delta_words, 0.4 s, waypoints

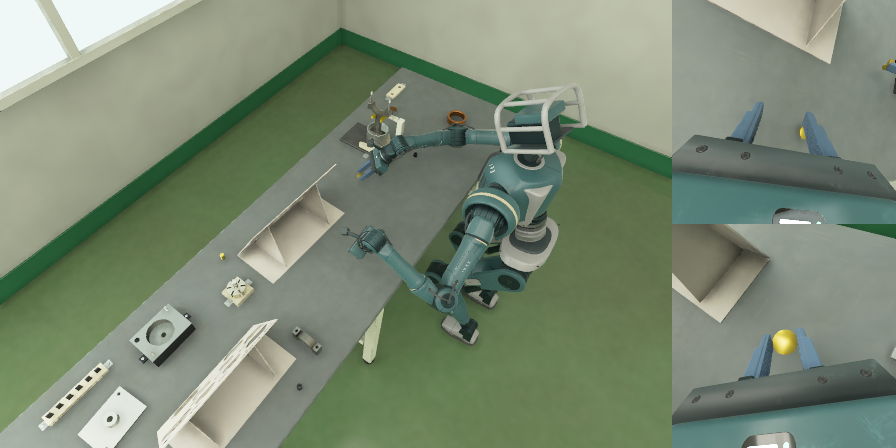R 93 1334 1226, -68 73 -6, -9 0 100, 33. L 58 1296 855, -24 83 50, 59 -29 76, 56. Base. Camera 1409, -1 81 59, 100 1 0

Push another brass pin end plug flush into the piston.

R right 0 close 8 L right 60 down 38 away 10 cw 22 tipleft 13 B500500500
